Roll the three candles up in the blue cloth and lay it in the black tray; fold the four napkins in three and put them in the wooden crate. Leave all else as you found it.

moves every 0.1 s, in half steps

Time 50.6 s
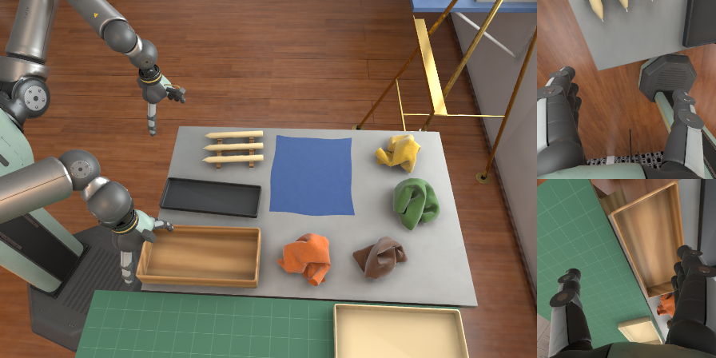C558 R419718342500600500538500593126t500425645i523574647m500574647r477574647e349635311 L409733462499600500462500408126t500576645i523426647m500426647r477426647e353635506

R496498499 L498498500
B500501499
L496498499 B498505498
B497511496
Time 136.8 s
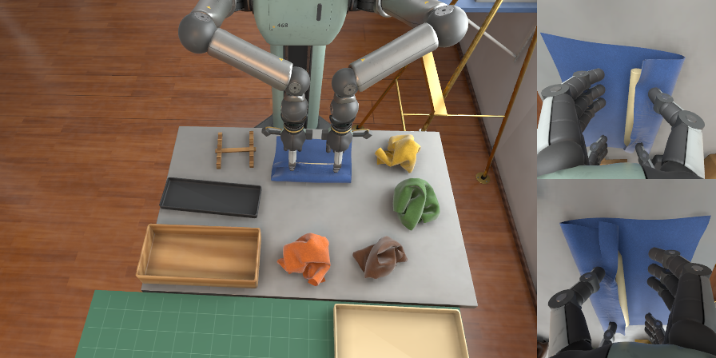C558 R510764440500600500507500600060t500461645i523538647m500538647r477537647e449663469 L544764439500600499492499400060t500540645i523463647m500463647r477463647e607663466

R499500510 L501500510
R499500510 L499500510
R501500510 L499500510
R500500508 L501500510
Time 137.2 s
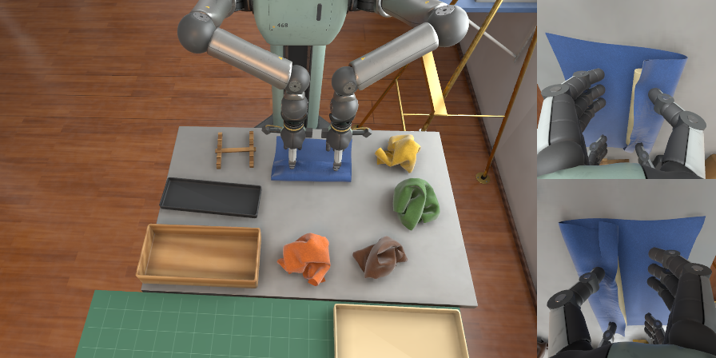C558 R510764442500600500507501600060t500460644i523538647m500538647r477537647e448663469 L544764441500600499492499400060t500540644i523463647m500463647r477463647e607663467

R498500508t500500501 L501500510t500500501
R499500510 L499500510
R499500510 L499502510
R499500510 L501502510
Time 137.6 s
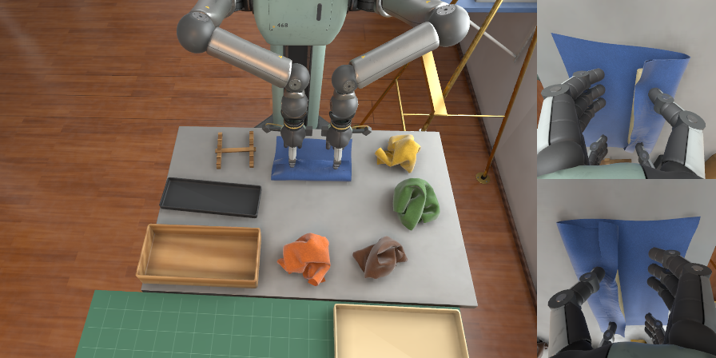C558 R510764443500600499507501600060t500460645i523538647m500538647r477537647e448663469 L544764443500600499492499400060t500540645i523463647m500463647r477463647e608663467

R501502510 L501500510
R500500508t500499500 L501500510
R500500508 L498500508
R499500510 L498500508t500499500
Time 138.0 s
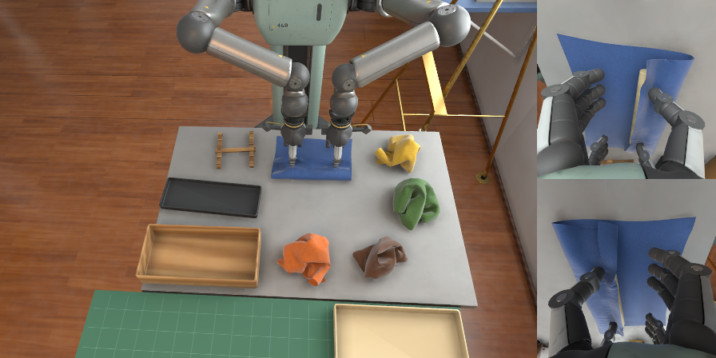C558 R511764445500600500507500600060t500460645i523538647m500538647r477537647e447664469 L545765444500600499492499400060t500540645i523463647m500463647r477463647e608663467

R499500510 L501498510
R499500510 L501500510
R501500510 L501500510
R501500510 L499500510
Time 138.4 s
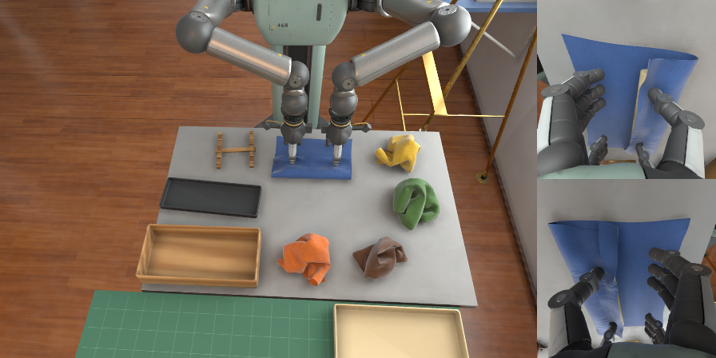C558 R511765446500600500507500600060t500460645i523538647m500538647r477537647e447664469 L545765446500600500492500400059t500540645i523463647m500463647r477463647e609663467

R501500510t500501500 L498500508
R499500510 L500502508t500501500
R499500510 L501502510t500501500
R501500510 L501500512
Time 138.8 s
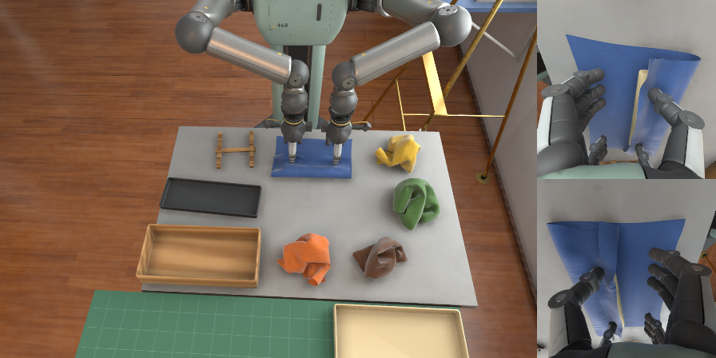C558 R511765448500600500507500600060t500460645i523538647m500538647r477537647e446664469 L545765447500600500492500400060t500540645i523463647m500463647r477463647e609664467

R500500508 L499500510
R498500508 L498500508
L498500506
Lt500499500
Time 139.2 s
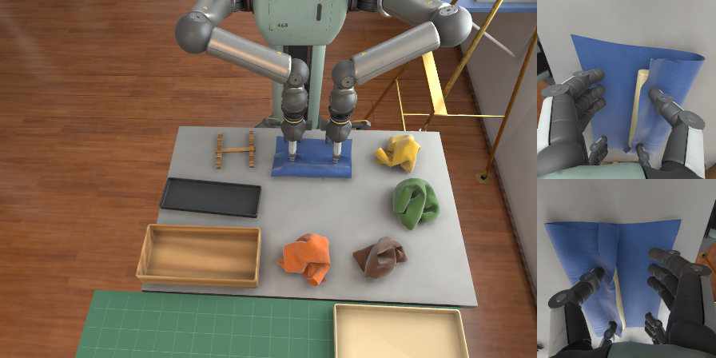C558 R511765450500600500507500600060t500460645i523538647m500538647r477537647e446664469 L545766449500600500492500400060t500540645i523463647m500463647r477463647e609664467

R500498502 L500498502
hold
hold
R498496502498500500500 L498498502498500500500
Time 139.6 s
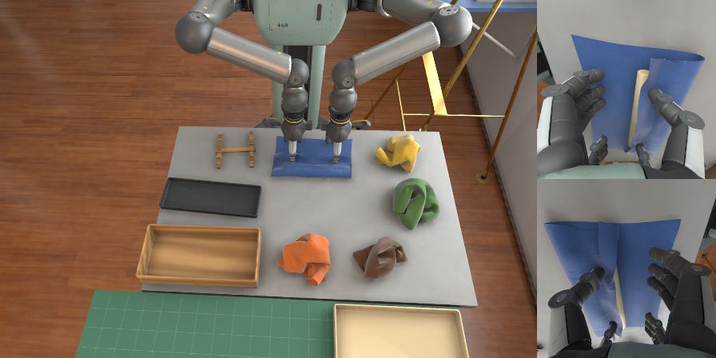C558 R511765450500600500507500600060t500460645i523538647m500538647r477537647e446664469 L545766449500600500492500400059t500540645i523463647m500463647r477463647e610664467

R498496502494500500500 L498496502494500500500
R498494502488500499500 L498494502488500501500
R500492502484500499500 L498492502484500499500
R498490502482502501500 L498490502482500499500
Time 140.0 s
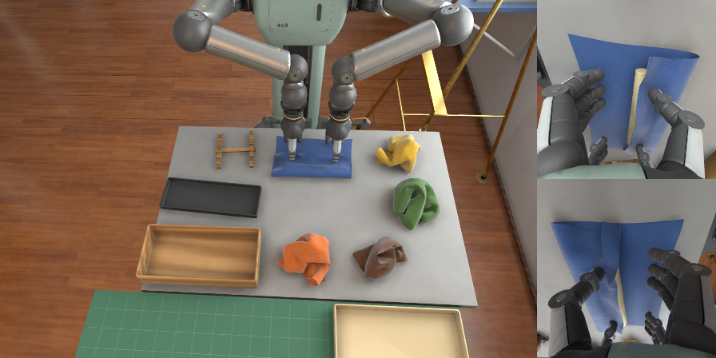C558 R511764449500600492508508599060t500460645i523538647m500538647r477537647e445663470 L545765449500600492492492401059t500540645i523463647m500463647r477463647e610663468

R498492500480502501500 L498492500482500501500
R498494496480500501500 L500494496482500501500
R498498492482500501500 L500498492482500501500
R499502488484500501500 L499502488484500501500
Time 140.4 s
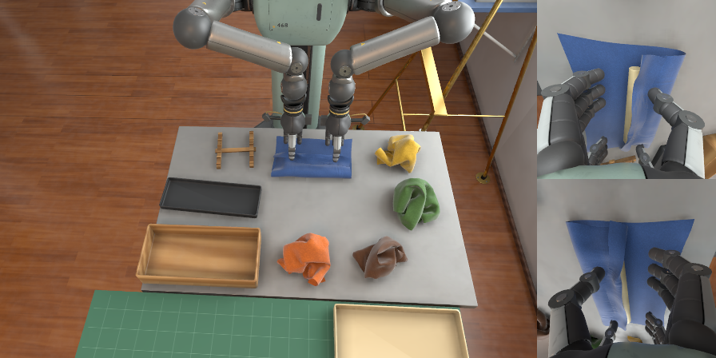C558 R510763448499598478508522597060t500460645i523538647m500538647r477537647e446661470 L544764447499598478492478403059t500540645i523463647m500463647r477463647e611662468

R499506484486500501500 L499504484486500501500
R497506480486500501500 L499506480486500501500
R497506480486500501500 L497506480486500501500
R499504484 L497504482490500501500
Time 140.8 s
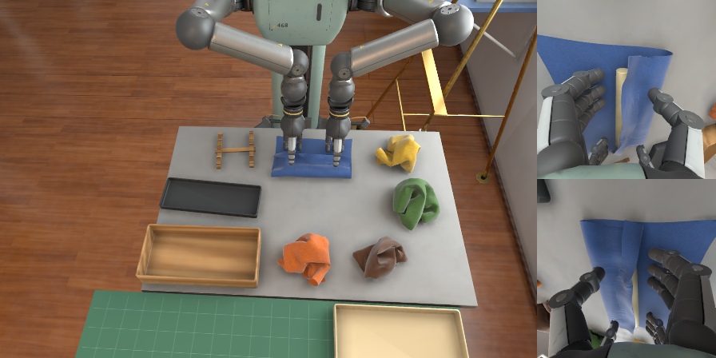C558 R510764443498595468508532594060t500460645i523538647m500538647r477537647e447662470 L544765443498595468493468405059t500540645i523463647m500463647r477463647e610663468

R499502486496500500500 L499502486494500500500
R499500486 L499500488
R499500488 L499498488
R497500490 L497498490
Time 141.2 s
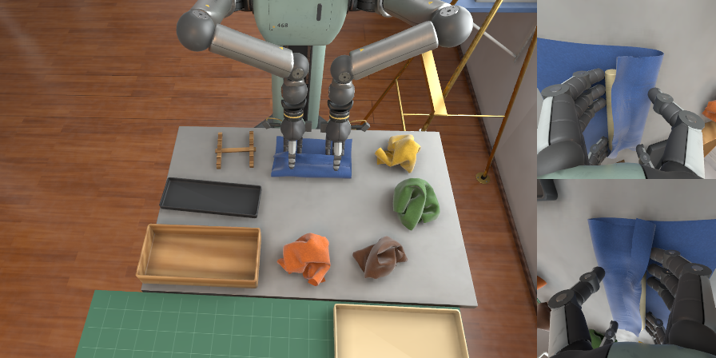C558 R510765440498594466508534594060t500460645i523538647m500538647r477537647e448662470 L544766439498594466493466406059t500540645i523463647m500463647r477463647e610664467

R497498490 L497498490
R497498488 L499498490
R499498488 L499498488
R499498490 L499498488
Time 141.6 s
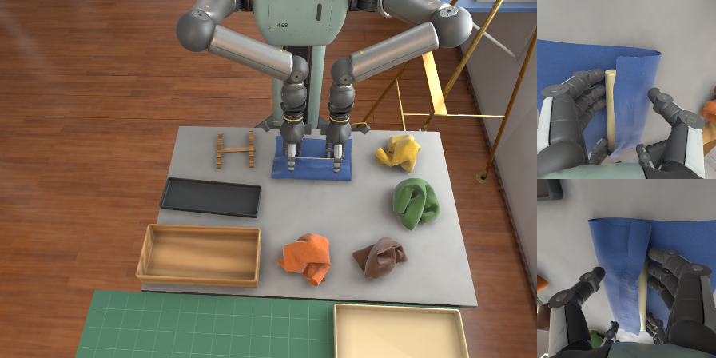C558 R510765437498594467508534594060t500460645i523538647m500538647r477537647e447663470 L544766437498594466493466406059t500540645i523463647m500463647r477463647e610664467

R499498490 L499498488
R497498488 L497498490
R497500488 L497498490e492496498
R497500490 L497498488
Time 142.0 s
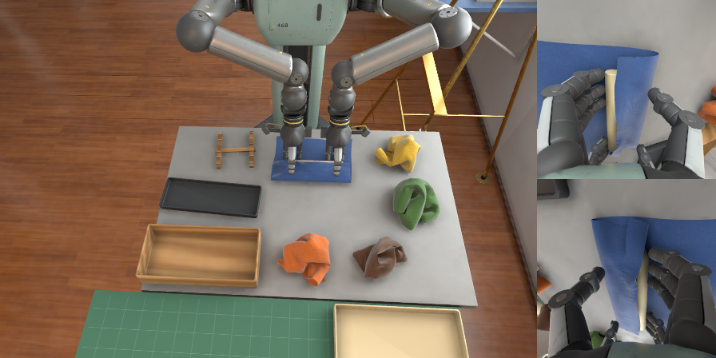C558 R510765434498594467508534594060t500460645i523538647m500538647r477538647e447663469 L544766434498594466493466406059t500540645i523463647m500463647r477462647e609664467

R499498490 L499498488
R499498490 L500500492
R500498492 L500498492
R500498494 L500498494
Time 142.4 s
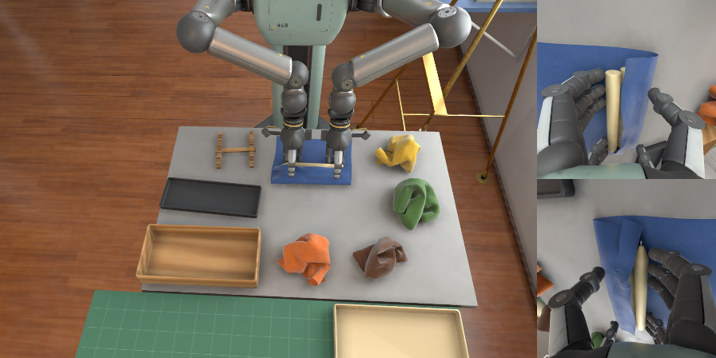C558 R509765432498594467508534594060t500460645i523538647m500538647r477538647e447663469 L544766431498594466493466406059t500540645i523463647m500462647r477462647e609664467

R500498496 L500498496
hold
hold
hold
